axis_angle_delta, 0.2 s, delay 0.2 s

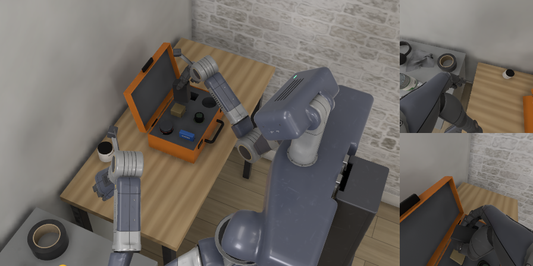R 571 -446 1021, 48 17 -86, 13 -98 -13, 33, tips 15 21 124, 24 69 126, 6 69 125, -10 43 56, -22 41 51. L 498 81 1139, -3 -59 -81, -76 -52 40, 96, tips 15 12 123, 21 -106 124, 4 -106 125, -13 -107 122, -28 -104 102. Base. Camera -43 728 2324, 27 -58 -77, -90 -43 1

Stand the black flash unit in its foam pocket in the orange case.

right position: -0.1 -6.9 -2.9; rotation: 0.09 0.14 -0.99 8.4; gripper: 1.8; thumb: 0.2 1.9 -0.5; index: -0.1 -1.0 -0.2; middle: -0.1 -1.0 -0.3; ring: 0.0 0.0 0.0; little: 0.0 0.0 0.0
left position: 0.0 0.0 0.0
base: 0.0 0.0 0.0
